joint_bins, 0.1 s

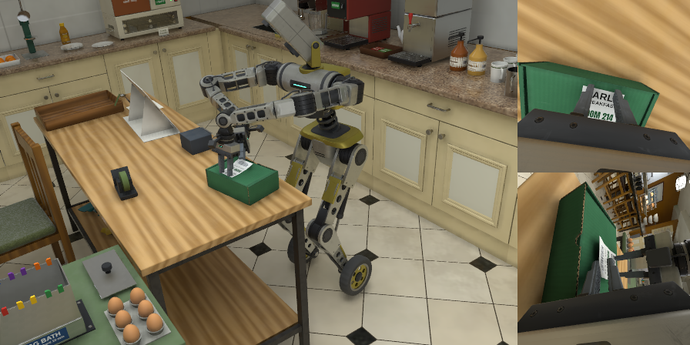R joints 83 44 -110 123 -6 -34 6, 457 -2 901, 63 68 -37, 33 19 92, 13. L joints 99 6 -107 62 -81 75 -123, 562 23 894, 14 1 -99, 5 -100 0, 35. Torso joints 352. Base. Camera 1568 1429 1781, -57 -68 -46, -74 67 -8

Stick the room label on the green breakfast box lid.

129 132 127 135 128 125 127 31 128 128 128 128 128 128 128 82 128 128 128 128
